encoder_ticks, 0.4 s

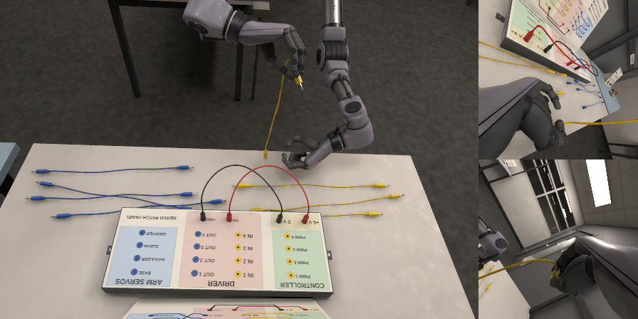R joints 74 -9 65 59 -85 -68, 711 25 405, 51 53 -68, -17 83 53, 1, tips 15 38 124, 21 59 125, 5 49 123, -11 50 122, -29 51 109. L joints 51 1 50 65 -83 33, 666 54 87, -37 -92 -15, -84 26 48, 10, tips 15 -29 109, 22 -63 110, 5 -44 74, -11 -40 66, -27 -38 59. Torso joints 354. Base. Camera 1286 -105 839, -61 3 -79, -1 100 4
2890,1944,2791,2723,1081,1271,1,15,38,124,21,59,125,5,49,123,-11,50,122,-29,51,109,2627,2063,2613,2786,1099,2426,10,15,-29,109,22,-63,110,5,-44,74,-11,-40,66,-27,-38,59,354,0,0,2048

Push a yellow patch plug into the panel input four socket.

2870,1943,2802,2722,1083,1262,0,19,54,119,20,46,120,5,48,123,-11,49,122,-29,51,109,2636,2068,2596,2790,1099,2418,10,15,-29,109,22,-63,110,5,-44,74,-12,-40,66,-27,-38,59,354,0,0,2048
